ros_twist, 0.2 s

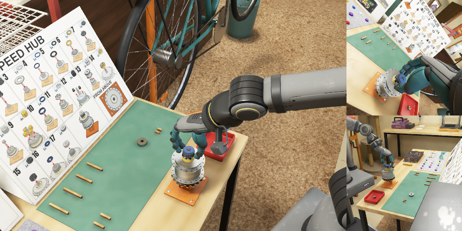R 373 140 126, -1 -1 -100, 98 21 -1, 29, tips 13 19 104, 20 60 106, 6 60 105. Camera 14 538 722, 53 -51 -68, -69 -72 1

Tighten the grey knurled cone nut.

twist: {linear: {x: 0.004, y: -0.001, z: 0.003}, angular: {x: -0.02, y: 0.02, z: 2.05}}
gripper: {position: 0.028}
thumb: {thumb_x: 0.000, thumb_y: 0.000, thumb_z: 0.000}
index: {index_x: 0.000, index_y: 0.000, index_z: 0.000}
middle: {middle_x: 0.000, middle_y: 0.000, middle_z: 0.000}
